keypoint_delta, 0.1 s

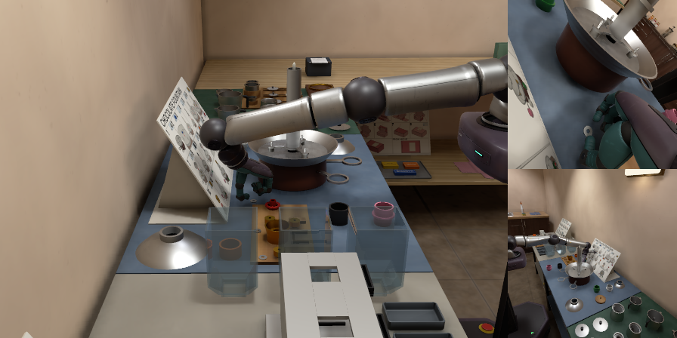R -6 635 1301, 1 100 0, 84 -1 54, 14, tips 17 27 106, 17 67 108, 6 44 74, -10 40 66, -21 39 60. Base. Camera 642, 0 39 92, 100 1 0

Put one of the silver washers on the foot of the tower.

R500510500495500497502500502t500500500i500500500m500500500l500500499 B500500500
